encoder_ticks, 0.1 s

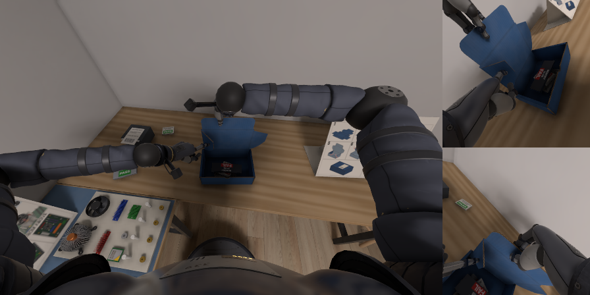R joints 90 22 -91 106 48 -81 81, 557 0 270, 10 -1 -100, 99 11 9, 0, tips 15 39 124, 22 52 124, 5 51 125, -13 49 122, -28 50 109. L joints 73 56 -102 122 33 -38 50, 464 119 125, 10 -9 -99, -75 65 -14, 0, tips 30 -83 87, 23 -144 95, 5 -40 64, -10 -37 59, -19 -32 61. Torso joints 759. Base. Head -1 52. Camera 124 0 663, 61 -1 -79, -1 -100 0
3077,2302,1009,3254,2596,1125,2966,0,15,39,124,22,52,124,5,51,125,-13,49,122,-28,50,109,2884,2686,885,3440,2428,1618,2619,0,30,-83,87,23,-144,95,5,-40,64,-10,-37,59,-19,-32,61,759,0,0,2048,2041,2642

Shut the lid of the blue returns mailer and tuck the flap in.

3074,2301,1007,3252,2595,1126,2969,0,17,64,113,20,40,120,4,43,122,-11,43,119,-28,50,109,2853,2629,929,3431,2379,1526,2713,0,30,-83,87,22,-141,99,5,-40,64,-10,-37,59,-19,-34,59,759,0,0,2048,2042,2642
